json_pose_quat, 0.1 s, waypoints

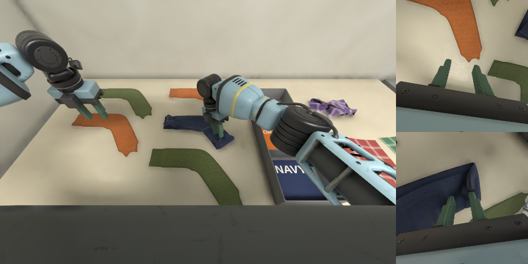R 533 -87 835, -34 -22 -91, -75 -52 41, 28. L 500 344 984, 1 0 -100, 1 -100 0, 43. Base. Head 0 54. Camera 166 1 1347, 59 0 -81, 0 -100 0
{"right": {"position": [0.533, -0.087, 0.835], "rotation": [0.182, 0.866, -0.454, -0.101], "gripper": 0.028}, "left": {"position": [0.500, 0.344, 0.984], "rotation": [0.000, -1.000, -0.004, -0.005], "gripper": 0.043}, "base": [0.000, 0.000, 0.000], "head": [0.000, 0.940]}

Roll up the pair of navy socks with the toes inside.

{"right": {"position": [0.531, -0.091, 0.863], "rotation": [0.110, 0.877, -0.465, -0.058], "gripper": 0.031}, "left": {"position": [0.500, 0.342, 0.984], "rotation": [-0.003, -1.000, -0.004, -0.008]}, "head": [0.001, 0.928]}
